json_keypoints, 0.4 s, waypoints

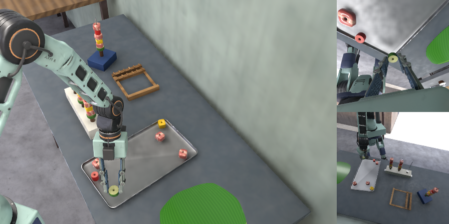R 304 -201 76, -36 -11 -93, 31 -95 0, 33. Base. Camera -187 -550 1042, 65 22 -73, 33 -95 1
{"arm": {"points": [346.8, -187.6, 187.8, 295.7, -175.8, 76.6, 312.4, -226.4, 76.3]}, "base": [0.0, 0.0, 0.000]}

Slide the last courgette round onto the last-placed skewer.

{"arm": {"points": [367.3, -145.7, 292.6, 316.2, -158.7, 182.0, 350.2, -194.7, 181.7]}, "base": [0.1, 0.2, 0.000]}
